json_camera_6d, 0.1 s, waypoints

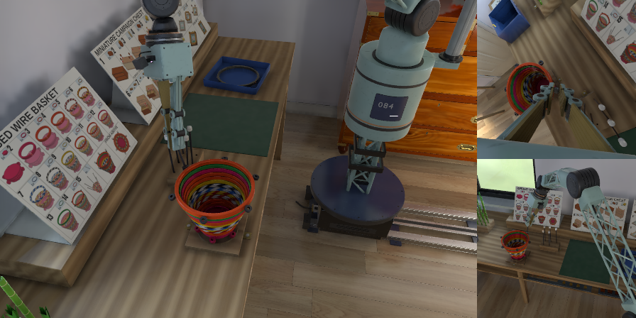R -163 -50 963, 6 95 32, -59 -22 77, 13. Base. Camera 859, 0 -75 -66
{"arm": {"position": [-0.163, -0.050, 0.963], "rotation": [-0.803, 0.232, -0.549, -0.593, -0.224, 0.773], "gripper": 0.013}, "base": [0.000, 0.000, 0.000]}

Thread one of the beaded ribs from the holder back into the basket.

{"arm": {"position": [-0.156, -0.026, 0.976], "rotation": [-0.803, 0.231, -0.549, -0.593, -0.225, 0.773], "gripper": 0.000}, "base": [0.000, 0.000, 0.000]}
